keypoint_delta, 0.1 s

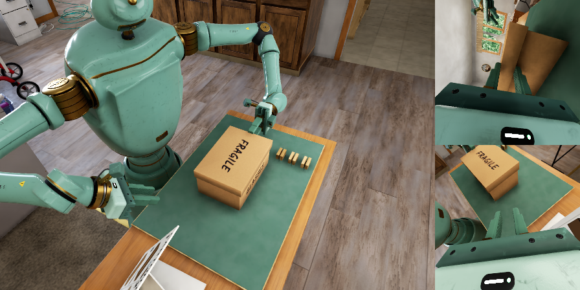R -188 574 412, 66 64 38, 50 0 -86, 24. L 91 656 714, -50 2 -87, 0 100 2, 29. Base. Camera 759, -3 70 71, 100 4 0

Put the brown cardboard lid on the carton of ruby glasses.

R500500500 L500510500500491499500509499 B500500500
